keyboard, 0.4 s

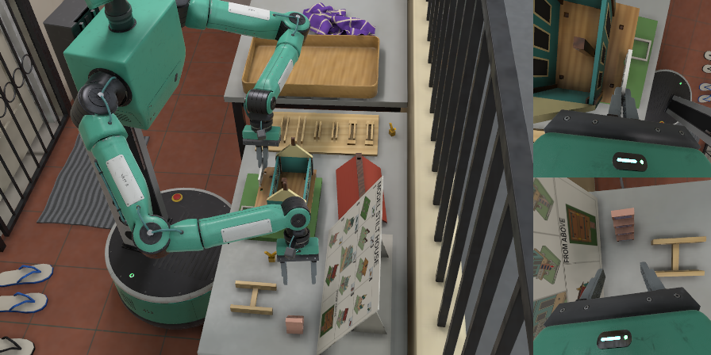R -36 1504 995, -1 93 -36, -100 0 2, 66. L -135 1459 1399, -5 95 -31, -99 0 15, 5. Base. Camera 1595, -6 74 67, 100 8 0

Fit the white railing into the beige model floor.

L> f3 x5
